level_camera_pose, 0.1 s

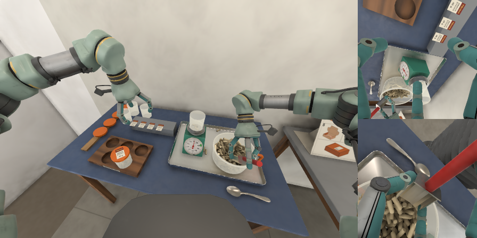R 282 437 263, 5 73 -68, -100 1 -7, 88, tips 0 -11 147, 67 40 145, -53 42 145. L -180 301 403, 7 98 16, -60 -9 80, 96, tips 0 56 146, 48 -28 146, -49 -28 146. Base. Head 0 40. Camera 1370, 0 65 76, 100 0 0
R571609316505573432400501493088t500500500i500500500m500500500 L455575351507598516440491580096t500500500i500500500m500500500 B500500500 E500500

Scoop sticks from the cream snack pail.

R572618321505570429400500493074t500522486i499490502m505479502 L455575351507598516440491580097
